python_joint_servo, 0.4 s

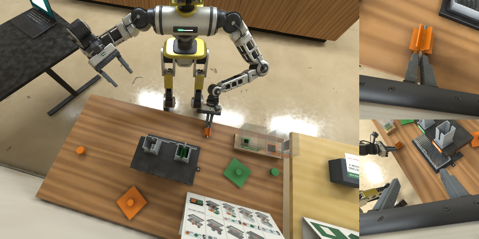R joints 48 60 -2 117 102 -98 -7, 401 -255 378, 41 58 -71, 82 -58 0, 78. L joints 33 46 -67 117 6 -67 68, 462 159 28, 70 -7 -71, -9 -100 0, 7. Torso joints 367. Base. Camera 814 6 933, -38 -2 -92, -4 100 -1
right.servo_j([0.842, 1.052, -0.043, 2.045, 1.778, -1.708, -0.129])
right.gripper.move(0.078)
left.servo_j([0.570, 0.804, -1.166, 2.046, 0.110, -1.163, 1.194])
left.gripper.move(0.007)
torso.move(0.367)
base.move(0.000, 0.000, 0.000)

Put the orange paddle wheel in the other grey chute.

right.servo_j([0.837, 1.053, -0.041, 2.046, 1.777, -1.706, -0.131])
left.servo_j([0.721, 0.724, -1.124, 2.126, 0.262, -1.363, 1.125])
left.gripper.move(0.000)
torso.move(0.368)
